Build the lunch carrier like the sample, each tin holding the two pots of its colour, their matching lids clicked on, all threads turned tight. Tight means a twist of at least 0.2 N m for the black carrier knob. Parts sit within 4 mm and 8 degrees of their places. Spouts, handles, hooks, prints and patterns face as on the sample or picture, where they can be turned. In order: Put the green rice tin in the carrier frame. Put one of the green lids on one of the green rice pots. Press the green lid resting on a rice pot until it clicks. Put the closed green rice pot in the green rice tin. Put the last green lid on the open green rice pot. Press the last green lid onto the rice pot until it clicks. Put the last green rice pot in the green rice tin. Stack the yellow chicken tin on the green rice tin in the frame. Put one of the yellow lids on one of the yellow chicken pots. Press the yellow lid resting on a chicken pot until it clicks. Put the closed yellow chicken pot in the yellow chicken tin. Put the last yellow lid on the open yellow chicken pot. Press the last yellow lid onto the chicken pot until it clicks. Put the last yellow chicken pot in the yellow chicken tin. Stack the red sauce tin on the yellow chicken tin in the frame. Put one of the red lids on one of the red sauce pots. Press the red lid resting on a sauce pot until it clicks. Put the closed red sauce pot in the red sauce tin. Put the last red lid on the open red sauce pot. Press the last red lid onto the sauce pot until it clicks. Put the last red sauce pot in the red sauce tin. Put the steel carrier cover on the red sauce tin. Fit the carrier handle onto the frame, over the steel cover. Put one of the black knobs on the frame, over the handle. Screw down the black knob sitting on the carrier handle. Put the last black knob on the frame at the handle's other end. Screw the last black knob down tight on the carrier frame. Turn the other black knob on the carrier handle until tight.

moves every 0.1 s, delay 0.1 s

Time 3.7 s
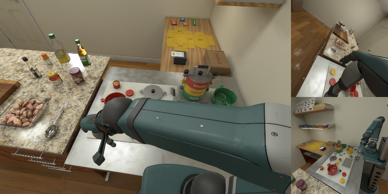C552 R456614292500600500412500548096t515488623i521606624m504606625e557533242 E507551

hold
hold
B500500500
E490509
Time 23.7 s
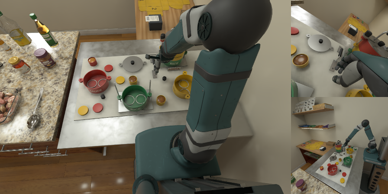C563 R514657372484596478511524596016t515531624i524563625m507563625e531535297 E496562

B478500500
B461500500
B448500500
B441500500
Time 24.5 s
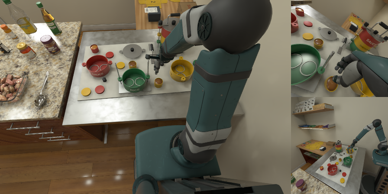C563 R513657372484596478511524597016t515531624i524563625m507563625e531535300 E496562

B484500500
hold
hold
hold
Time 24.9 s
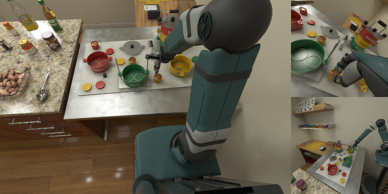C563 R514657372484596478511524597016t515531624i524563625m507563625e532534296 E496562

hold
hold
hold
R500500500
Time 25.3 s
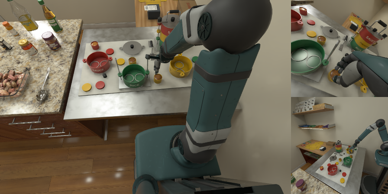C563 R513657372484596478511524597016t515531624i524563625m507563625e531535297 E496562

hold
hold
hold
R512501507501501499500t500489500i500510500m500510500
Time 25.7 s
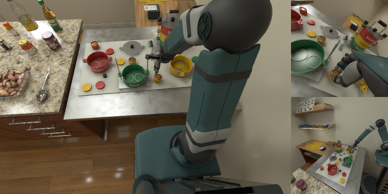C563 R513657372484596478511524597016t515531624i524563625m507563625e531534297 E496562

R525502515502503499500t500477500i500522500m500522500
R537503523503504498500t500475500i500524500m500524500
R544504528503504497500i500516500
R548504529503504496500
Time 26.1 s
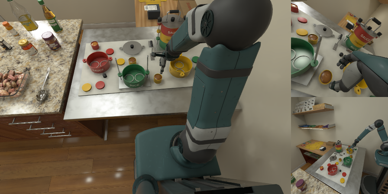C563 R524658378485597481515521597060t515509624i524585625m507585625e534536299 E496562

R550503529504504496500
R550503529504504496500
R549503529504504496500
R549504529504504496500
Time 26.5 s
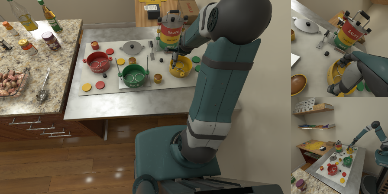C563 R544660391489598486521516596069t515504624i524588625m507588625e540540307 E496562

R549504529504504496500
R549505529503503496500
R549506529503504496500
R549508529504504497500
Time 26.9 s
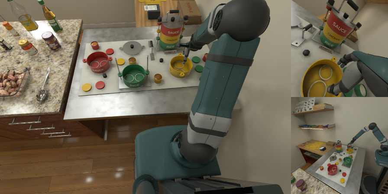C563 R563662403494599491527510596069t515504624i524588625m507588625e548546314 E496562

R548509528505504497500
R547512528505504497500
R544515526504503497500
R534518520504502497500
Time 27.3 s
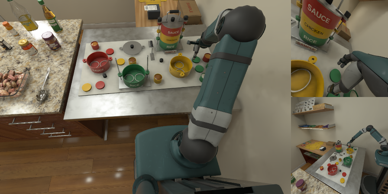C563 R583666414497600497533504594069t515504624i524588625m507589625e556555322 E496562

R522517513503501498500
R511511506
R504504502501500499500
hold
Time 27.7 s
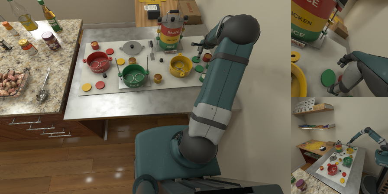C563 R591672419500600499534501594069t515504624i524588625m507589625e561563327 E496562

hold
hold
R499510500
R499520500
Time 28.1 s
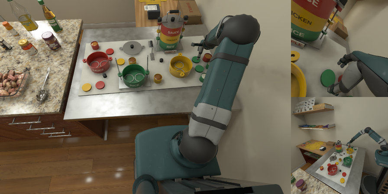C563 R591672419500600500534500594069t515504624i524588625m507589625e561563327 E496562

R499527500
R500527500
R500522499
R500514500
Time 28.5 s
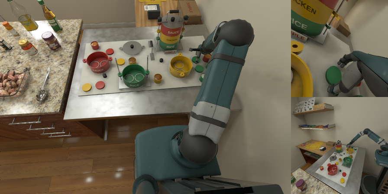C563 R591682419500600500534500594069t515504624i524588625m507589625e562568330 E496562

R500507500
hold
hold
R500501500t500507500i500494500m500495500
R500500500
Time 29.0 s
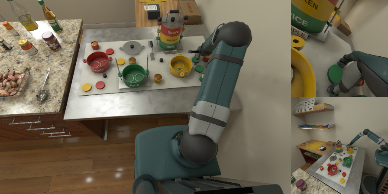C563 R591685419500600500534500594069t515504624i524588625m507588625e563571332 E496562

Rt500506500i500494500
Rt500505500i500494500m500495500
Rt500505500i500494500m500495500
Rt501500500i499500500m500495500
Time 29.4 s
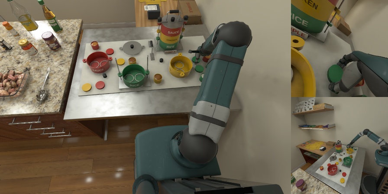C563 R591684419500600500534500594057t515511624i524582625m507584625e563570331 E496562

Rm500495500
R499500500i499499500m499500500
Rt500506500i500496500m500499500
Rt500511500i500495500m500497500
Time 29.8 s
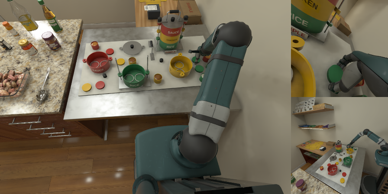C563 R591684419500600500534500594057t515509624i524582625m506581625e562570331 E496562

R500500500t500514499i500494500m500495499
hold
R500498500i499492500m500494499
R499491499501500500500i499492499
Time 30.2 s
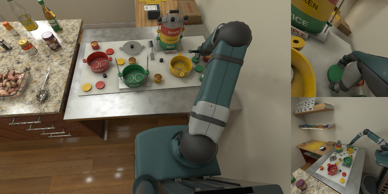C563 R591684419500600500534500594054t515512624i524581625m506581625e562570331 E496562

R499482496502500499500
R501474486505501498500
R505471475509503497500
R516472469511505497500
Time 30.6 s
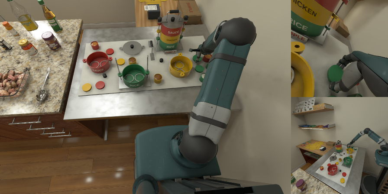C563 R591678417501600503535496594053t515512624i524580625m506581625e562565328 E496562

R527476469511507496500
R535482471510507495500
R537486474508507495500
R532491479507507496500
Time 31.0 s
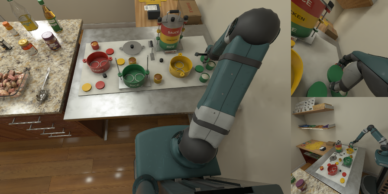C563 R600668405508598519542480589053t515512624i524580625m506581625e563554318 E496562

R524495484505505497500
R513499491503503498500
R506500496
hold
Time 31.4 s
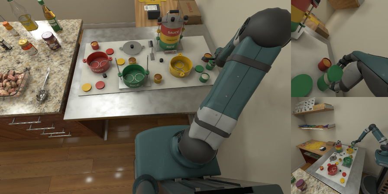C563 R610665399514596525547471583053t515512624i524580625m506581625e566552314 E496562

hold
R500500500
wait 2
R500510501
R499519502
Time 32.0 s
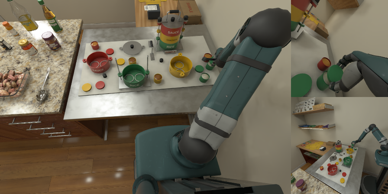C563 R610665399514596525547471583053t515512624i524580625m506581625e567552314 E496562

R499521502
R500516501
R501508502
R502502505
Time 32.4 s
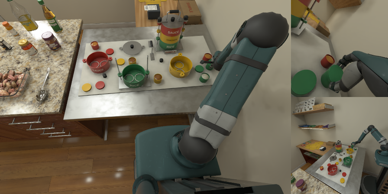C563 R610673399514596525547471583053t515512624i524580625m506581625e569557318 E496562

R503500506
R503501505499500500500
R503502504495500503500
R503502505491500505500
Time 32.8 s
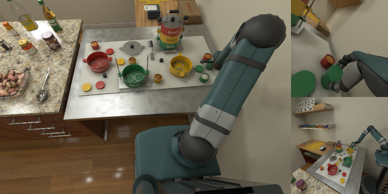C563 R611673401514596525547471584053t515512624i524580625m506581625e569558319 E496562

R503502505489500506500
R502503505488500507500
R502503504488500507500
R502503504489500506500
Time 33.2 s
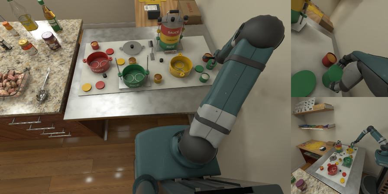C563 R612675403506599511549488586053t515512624i524580625m506581625e570559320 E496562

R502503502493500504500
R501502501
hold
hold
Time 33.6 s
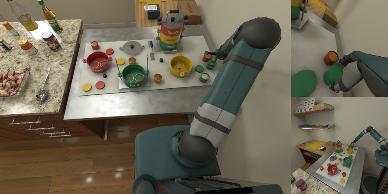C563 R612676403500600500549500587053t515512624i524580625m506581625e571561321 E496562

hold
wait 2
Rt500506500i499497500m500497500
R500499500t500499500i500499500m500499500
Rt500498500i500502500m500502500
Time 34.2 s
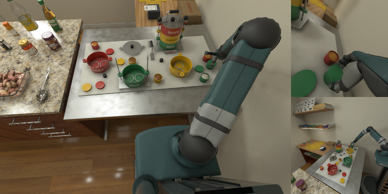C563 R612676403500600500549500587054t515512624i524580625m506581625e571561321 E496562

R500498500t500496500i500504500m500504500
R499492499t500495500i500507500m500507500
R498487497t500497500i500505500m500505500
R494488489
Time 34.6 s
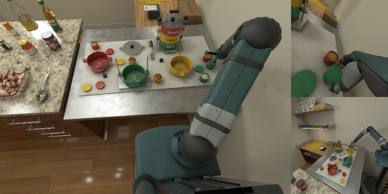C563 R612675403500600500549500587062t514507624i524585625m506585625e570561321 E496562

R490495482
R489501480t501500500
R490505483
R494507490
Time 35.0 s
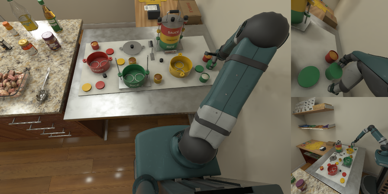C563 R609672397500600501549499587066t515506624i524587625m506587625e568555317 E496562

R498508497
R500509500
R500511499
R500513499
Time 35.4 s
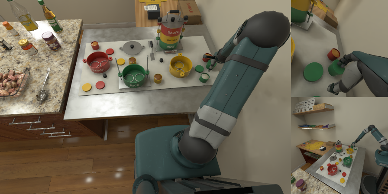C563 R608674395501600502549498587066t515506624i524587625m506587625e568555317 E496562

R500515499
R500515499
R500514499496500502500m500502502
R500510499
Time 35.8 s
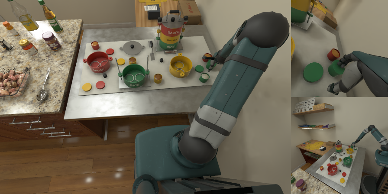C563 R608674396502600504549496587065t515506624i524586625m506586624e569556318 E496562

R500506499i499502501m500503502
R500503499
R500500499m500503502
R500498500i500501500
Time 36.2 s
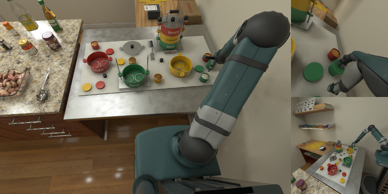C563 R607674395501600502549498587066t515506624i524587626m506587625e568555317 E496562

R501496501t500499500i500501500m500504501
R505493508500503502500
R510492515502506504500m500501499
R512495520503509505500m500498499
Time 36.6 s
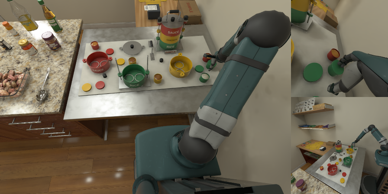C563 R608672396499600501550500587069t515505624i523589626m506591626e568555317 E496562

R512499520503509505500
R508500513502506503500
R504500505501502501500
hold
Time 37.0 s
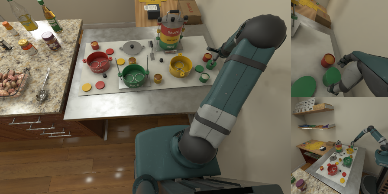C563 R612671403493600505559500581069t515505624i523589626m506589625e570559319 E496562

R500500500
hold
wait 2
R499507499
R499513499
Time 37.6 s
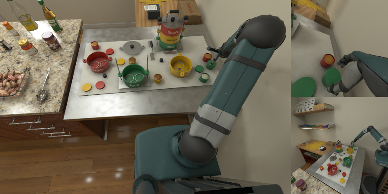C563 R612671403493600505559500581069t515505624i523589626m506589625e570559319 E496562

R500515499
R500511500t500505500i501497500m500495500
R500507500
Rt500505500m500495500
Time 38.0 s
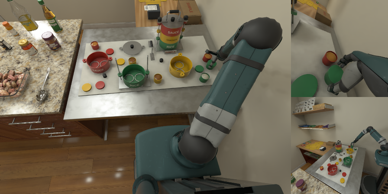C563 R612676403493600505559500581064t515507624i524587626m506586625e571561321 E496562

R500502500t500504500i500497500m500495500
Rt500504500i500497500m500495500
Rt500504500i500497500m500498500
Rt500499500i500496500m500500499
hold
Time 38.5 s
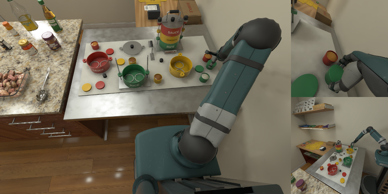C563 R612677403493600505559500581056t515511624i524583626m506583625e571562321 E496562

Ri500496500
Rt500503500i500500499m500499500
Rt500508499i499498499m500497500
Rt500513499i499496499m500495499
R500499500i499495500m500494499
R500498500t501512499i500493500m500493499
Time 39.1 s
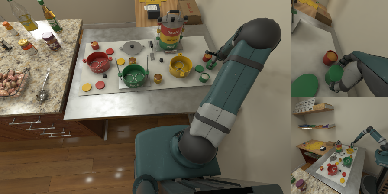C563 R612677403493600505559500581054t515512624i524581625m506582625e571562321 E496562

R500491500
R500484500
R500481500
R500484500
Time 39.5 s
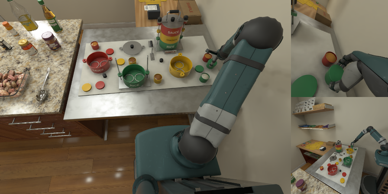C563 R612674403493600505559500581053t515513624i524581625m506581625e570560320 E496562

R500490500
R500495500
hold
hold
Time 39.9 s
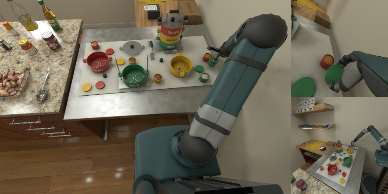C563 R612670403493600505559500581053t515512624i524580625m506581625e569558318 E496562

hold
R491491500500499500500
R480482499500497501500
R464478500500495501500
R452479501499493501500
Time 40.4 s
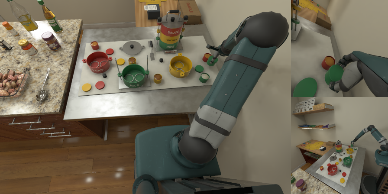C563 R608666403493600505558500582053t515512624i524580625m506581625e567555317 E496562

R445482503499492502500
R443485505499491502500
R442488505499491502500
R442489506499491502500
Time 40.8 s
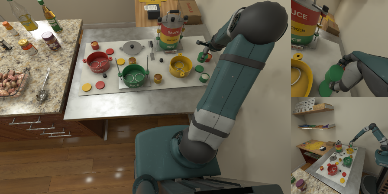C563 R588659404491600503549502587053t515512624i524580625m506581625e558548314 E496562

R441489506500491502500
R440491506500490501500
R440492505500490501500
R440493504499490502500
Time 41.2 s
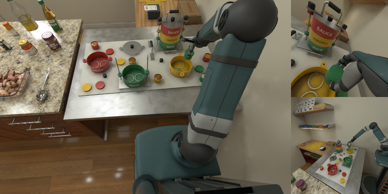C563 R564654406489599502537503593053t515512624i524580625m506581625e548544312 E496562

R440494502499490502500
R440494501500490501500
R440496499500490501500
R439497497500490502500
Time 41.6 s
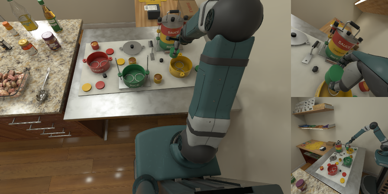C563 R541652407487599499523504597053t515512624i524580625m506581625e540543311 E496562

R439497494500490501500
R440497491501490501500
R441498487501489501500
R441500484501489501500
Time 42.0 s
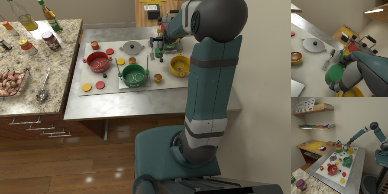C563 R517651406486599497509504600053t515512624i524580625m506581625e532542310 E496562

R443501480501489501500
R445502476501489501500
R447502471502489501500
R450503466502488501500
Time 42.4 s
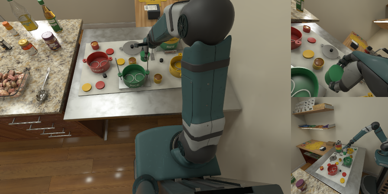C563 R494651398486599497493502600053t515512624i524580625m506581625e525541307 E496562

R454505462502488500500
R459507460502488500500
R469509465502490501500
R479509472502493501500
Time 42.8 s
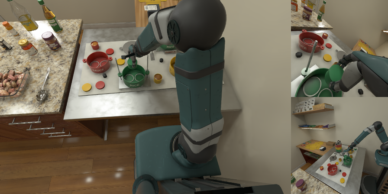C563 R476654384487599498476499597053t515512624i524580625m506581625e519539302 E496562

R489506484
hold
hold
hold
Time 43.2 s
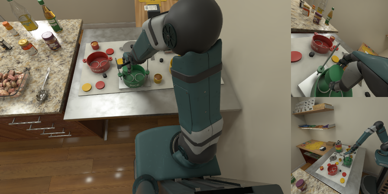C563 R471656377486599499470497595053t515512624i524580625m506581625e517539300 E496562

hold
R500513499
R500526500
R500535500
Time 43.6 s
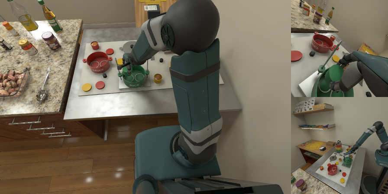C563 R470659376486599498470497595053t515512624i524580625m506581625e516539301 E496562

R500535500
R501528499
R501518500
R500508500
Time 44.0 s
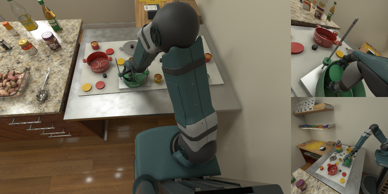C563 R470672376486599498470497595053t515512624i524580625m506581625e512546309 E496562

hold
hold
hold
Rt500509499i499495499m500495499
R501499500t500503500i500498500m500498500
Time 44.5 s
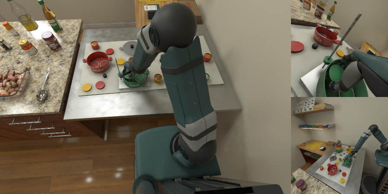C563 R470673376486599498470497595053t516512624i524581625m506581625e511547310 E496562

Rt500499500i500501500m500501500
R500497500t500497500i500504500m500503500
R500486500t500495500i500505500m500505500
R500472500t500498500i500503500m500502500
